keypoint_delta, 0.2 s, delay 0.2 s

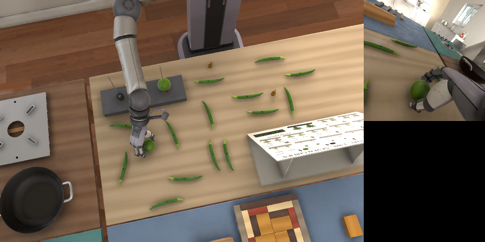R -159 1083 254, 25 96 -14, -47 0 -88, 51, tips 13 8 105, 20 75 106, 6 68 106, -8 34 55. Base. Camera 1109, -3 95 31, 100 3 0

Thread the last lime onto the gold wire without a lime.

R500501501497499494503499505t500501500i500497500m500497499r500500499 B500500500
